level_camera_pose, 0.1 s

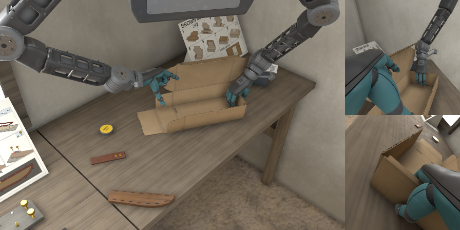R 298 950 1197, 0 100 -1, -90 -1 -43, 4, tips 17 40 122, 20 60 124, 4 58 124, -12 56 120. L -2 748 1027, 62 78 5, -44 40 -81, 72, tips 15 12 123, 15 -106 124, 6 -44 75, -10 -40 66. Base. Camera 966, 1 65 76, 100 -1 0
R574738549500600499410499457004t500500500i500500500m500500500r500500500 L500687507562578505456540419072t500500500i500500500m500500500r500500500 B500500500

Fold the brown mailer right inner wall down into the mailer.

R574739549500600500410500457000t500516493i500491497m500496498 L493692510557581510462537415071m501500500
